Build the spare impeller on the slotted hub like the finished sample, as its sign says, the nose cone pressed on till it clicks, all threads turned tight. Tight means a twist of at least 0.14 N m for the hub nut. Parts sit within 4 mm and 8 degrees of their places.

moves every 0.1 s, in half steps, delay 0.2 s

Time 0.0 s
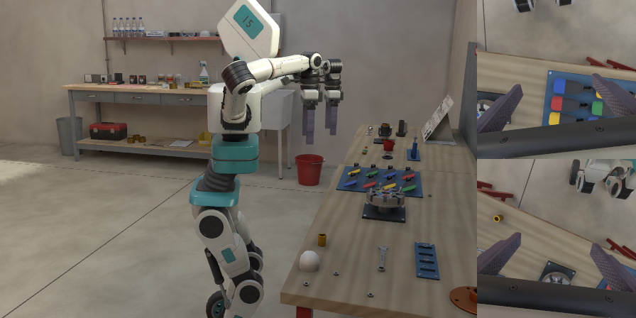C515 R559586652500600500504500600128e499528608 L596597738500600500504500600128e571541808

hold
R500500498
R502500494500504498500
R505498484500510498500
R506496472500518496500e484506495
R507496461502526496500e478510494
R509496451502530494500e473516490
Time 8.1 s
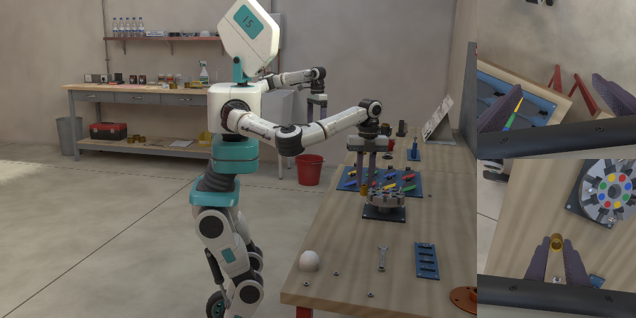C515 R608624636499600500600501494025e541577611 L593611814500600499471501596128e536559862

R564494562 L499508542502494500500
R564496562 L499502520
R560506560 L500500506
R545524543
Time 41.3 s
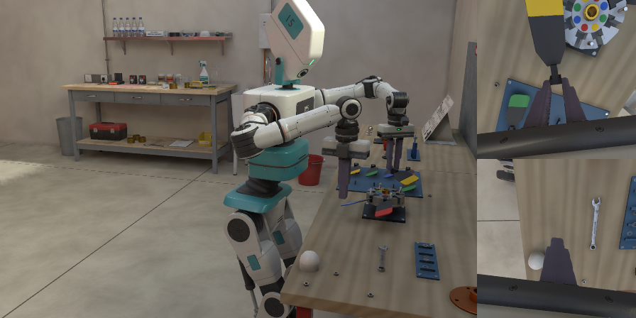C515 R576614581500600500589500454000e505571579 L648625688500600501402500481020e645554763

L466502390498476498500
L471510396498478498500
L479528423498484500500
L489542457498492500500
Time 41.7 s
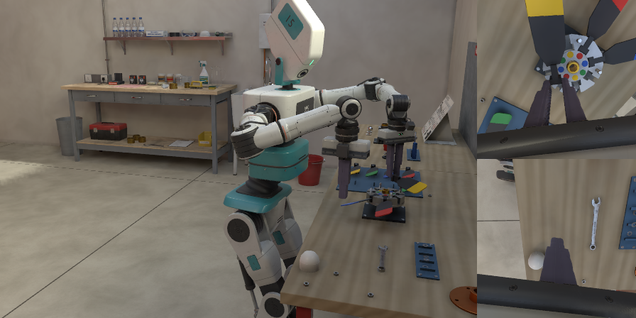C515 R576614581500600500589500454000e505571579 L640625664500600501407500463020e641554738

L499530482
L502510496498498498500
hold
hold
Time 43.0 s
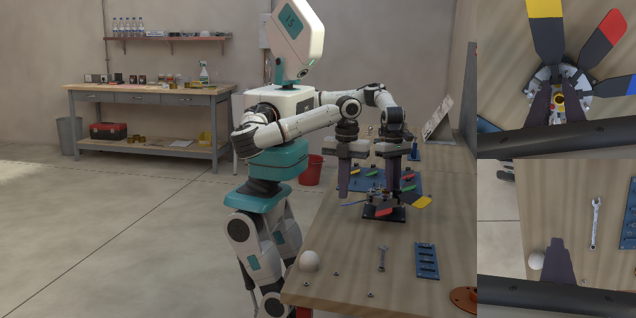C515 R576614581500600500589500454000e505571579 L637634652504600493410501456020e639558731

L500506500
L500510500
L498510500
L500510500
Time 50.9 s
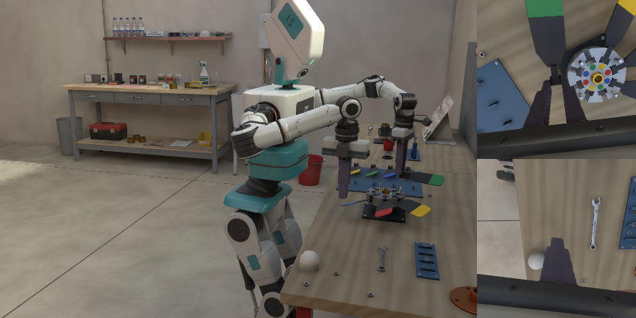C515 R576614581500600500589500454000e505571579 L649624672499600501445500417020e643552747

L483540463498482498500
L495528486498492500500
L500510496
L500500500
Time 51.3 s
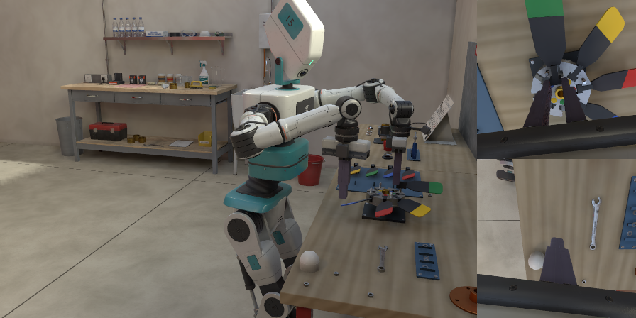C515 R576614581500600500589500454000e505571579 L641630657500600501467501405020e638555732

hold
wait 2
L502508502
L502516502500498500500
L502514502
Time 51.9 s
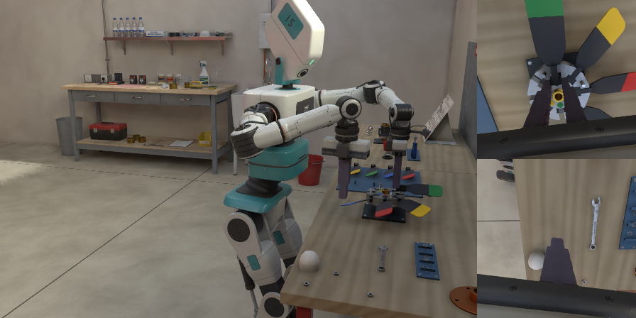C515 R576614581500600500589500454000e505571579 L641631657500600500468500405020e638555731

hold
hold
hold
L500502498
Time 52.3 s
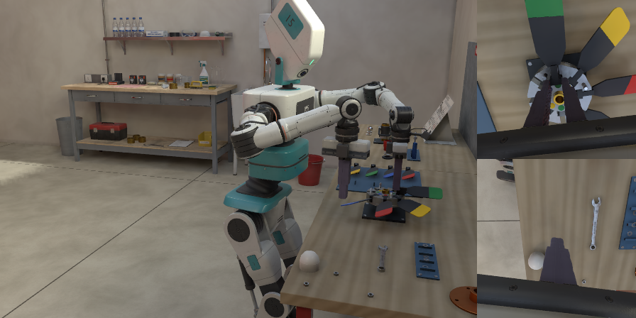C515 R576614581500600500589500454000e505571579 L642634657500600500469500405020e639557732

L500506498
L498510500
L500512500
L500512500
L500512500
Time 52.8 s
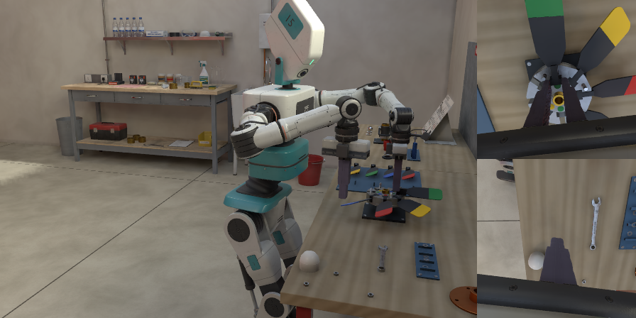C515 R576614581500600500589500454000e505571579 L641635657500600500469500405020e639557731

L500512500
L500510500
hold
hold
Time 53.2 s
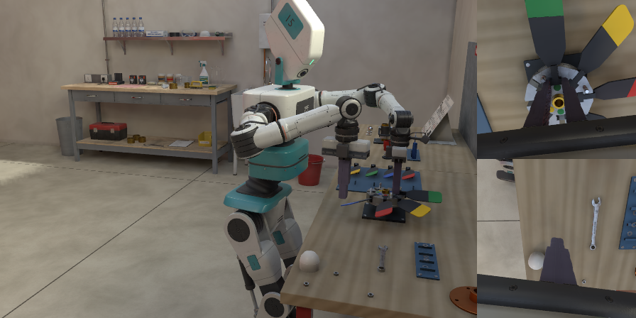C515 R576614581500600500589500454000e505571579 L641638657500600500469500405020e639559731

L500500500500500500510
L500500500500500500507
hold
hold
hold
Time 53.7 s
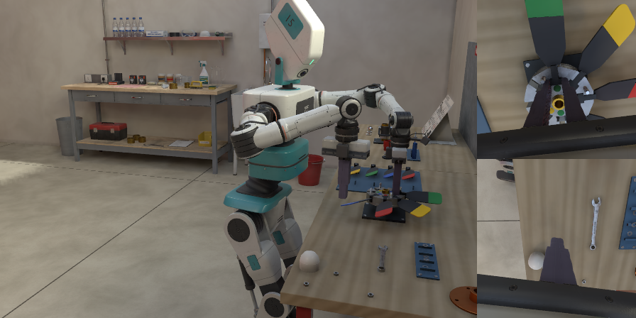C515 R576614581500600500589500454000e505571579 L641638657500600500469500405028e639559731

hold
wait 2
L500470502
L499442514500496500507
L500448556500484500500
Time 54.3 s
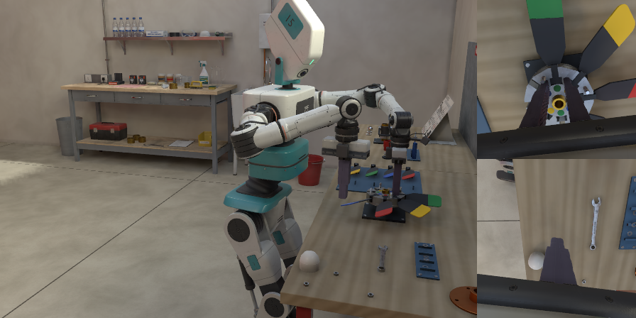C515 R576614581500600500589500454000e505571579 L641638657500600500469500405027e639559731

L503472598500470500500
L502494622500464500500e522470617
L501506626502464500500e514480619
L499510626502464502500e508496620
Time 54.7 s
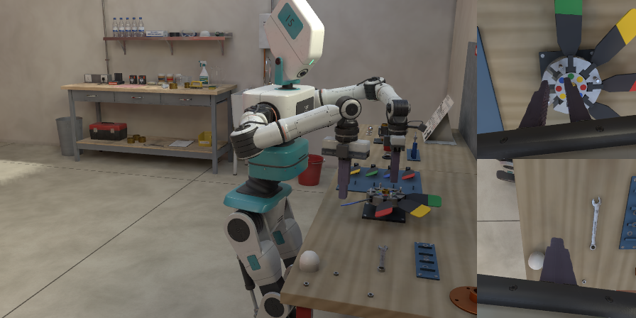C515 R576614580500600500589500454000e505571579 L642628668500600499481500402034e642552743

L501512626502462502500e498500620
L503512628502462502500e488504621
L501512626502464502500e478508622
L501512626502464502500
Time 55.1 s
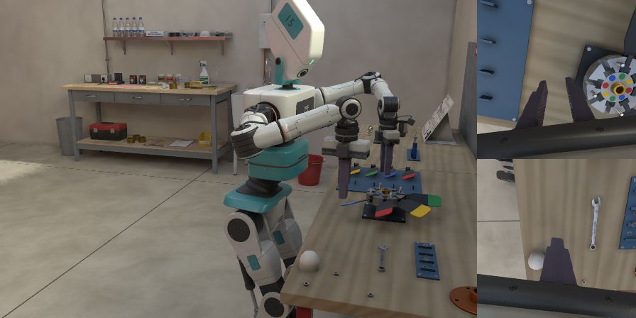C515 R576614581500600500589500454000e505571579 L642630696501600499508499400034e644550770

L501512626502462500500
L501512626502462500500
L501512626502464502500
L501512628502464502500
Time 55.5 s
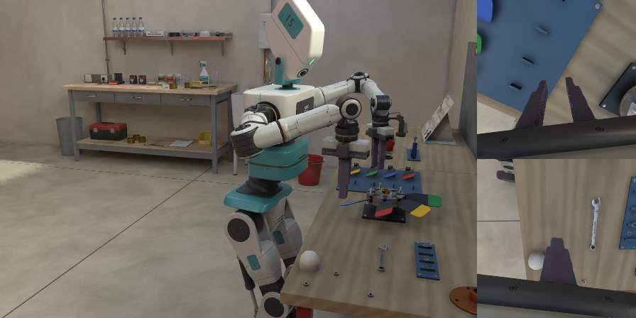C515 R576614581500600500589500454000e505571579 L642632723501600499536499407034e637553798

L501512628502462500500
L501512626502462500500
L501512626502464502500
L501512628504464502500e394562557
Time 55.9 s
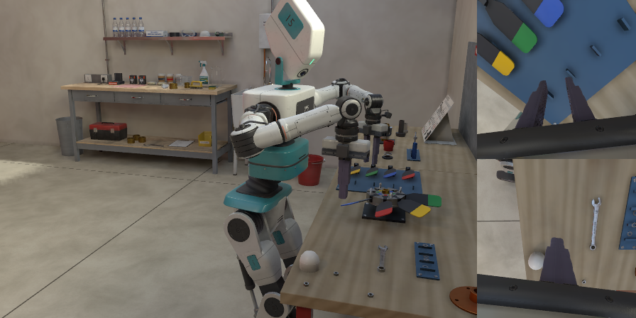C515 R576614581500600500589500454000e505571579 L643635750500600499560499420034e619564823

L501512628504462500500e397566541
L503512626502462500500
L501512628502464502500
L501518628502464502500
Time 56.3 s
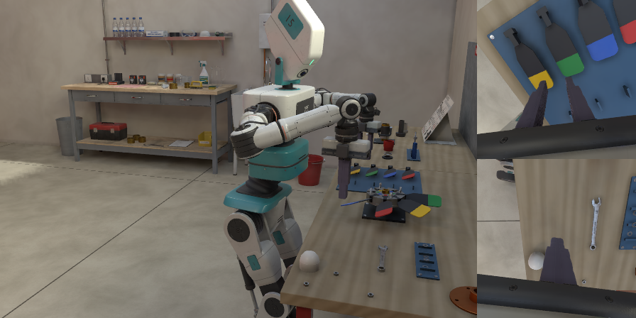C515 R576614581500600500589500454000e505571579 L643637777500600499580499440034e596578836

L500526618504466500500
L502538584504476500500e456500505
L501546546502486500500
L501532520
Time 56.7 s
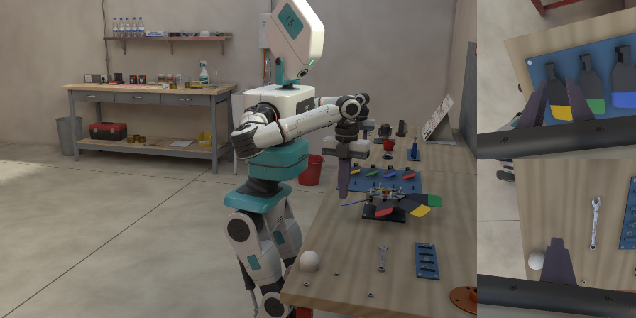C515 R576614581500600500589500454000e505571579 L643641804500600499593499463034e578585839

hold
L500500502
hold
L500502502
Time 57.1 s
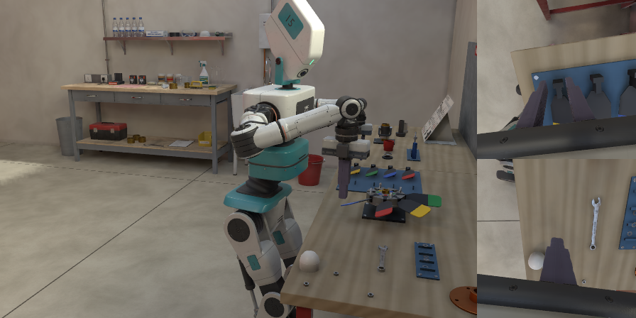C515 R576614581500600500589500454000e505571579 L643647810500600499595500469034e575585840

L504512500
L504524500500502500500
L502528500
L502526500
L500516500
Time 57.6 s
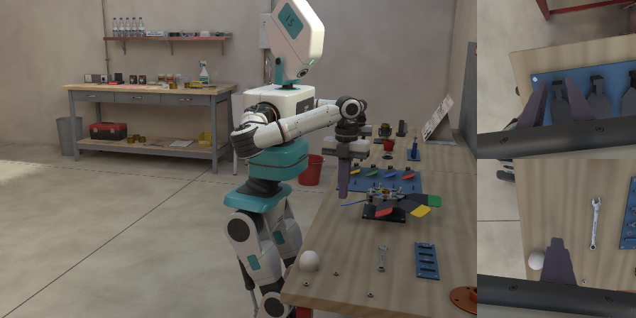C515 R576614581500600500589500454000e505571579 L644650810500600500595500468034e575584840

hold
hold
L500498500500500500466
hold
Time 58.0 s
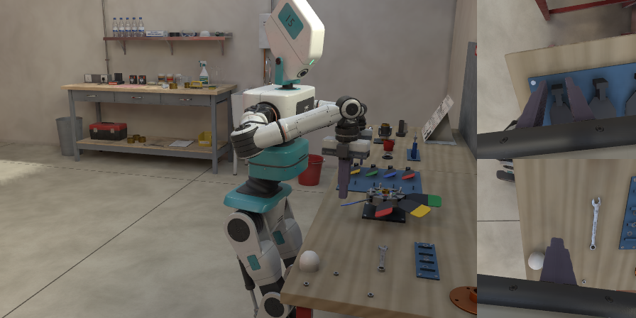C515 R576614581500600500589500454000e505571579 L644654810500600500595500468034e575584840

hold
hold
hold
hold
hold
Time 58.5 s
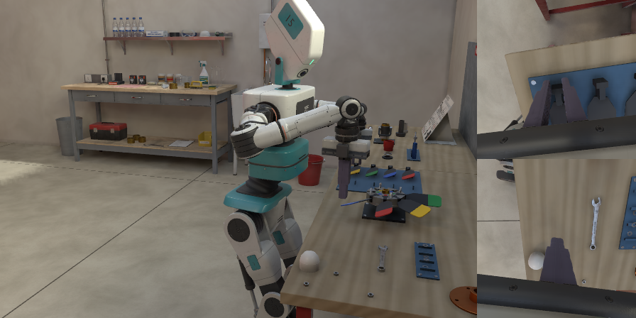C515 R576614581500600500589500454000e505571579 L644653810500600500595500468020e575584840

hold
L500468500e500502500
L502432498500502500500e504502500
L503408484500508500500e520494499
L508402465500516502500e536474502
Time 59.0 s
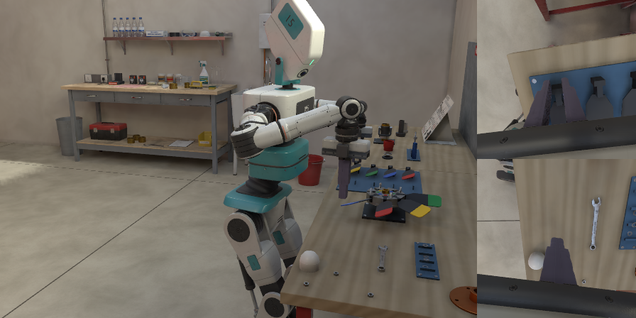C515 R576614581500600500589500454000e505571579 L644648810500600500595499468020e575584840

L514420437500528502500
L518444411500542502500
L523466394500550500500
L522482388500552500500
